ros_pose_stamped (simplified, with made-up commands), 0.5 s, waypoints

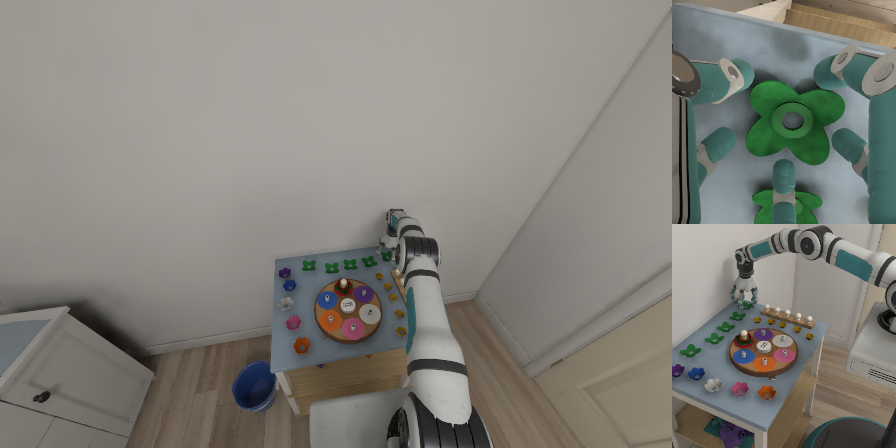R 785 -198 29, 8 -6 -100, -76 64 -10, 72, tips 0 -44 147, 42 -14 147, 26 36 146, -26 36 146, -42 -14 147. Base. Camera 29 175 873, 77 -10 -63, -13 -99 0
pose: {position: {x: 0.7853, y: -0.1981, z: 0.0289}, orientation: {x: -0.423, y: 0.905, z: -0.043, w: 0.022}}
gripper: {position: 0.0720}
thumb: {thumb_x: 0.0000, thumb_y: -0.0440, thumb_z: 0.1468}
index: {index_x: 0.0418, index_y: -0.0140, index_z: 0.1470}
middle: {middle_x: 0.0259, middle_y: 0.0355, middle_z: 0.1461}
ring: {ring_x: -0.0259, ring_y: 0.0355, ring_z: 0.1461}
little: {little_x: -0.0418, little_y: -0.0140, little_z: 0.1470}
base: {forward: 0.0000, left: 0.0000, turn_left: 0.000}

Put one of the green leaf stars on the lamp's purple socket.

pose: {position: {x: 0.7853, y: -0.1978, z: 0.0191}, orientation: {x: -0.423, y: 0.905, z: -0.044, w: 0.023}}
gripper: {position: 0.0725}
thumb: {thumb_x: 0.0000, thumb_y: -0.0441, thumb_z: 0.1471}
index: {index_x: 0.0417, index_y: -0.0141, index_z: 0.1471}
middle: {middle_x: 0.0259, middle_y: 0.0357, middle_z: 0.1461}
ring: {ring_x: -0.0259, ring_y: 0.0357, ring_z: 0.1461}
little: {little_x: -0.0416, little_y: -0.0141, little_z: 0.1471}
base: {forward: 0.0000, left: 0.0001, turn_left: 0.000}
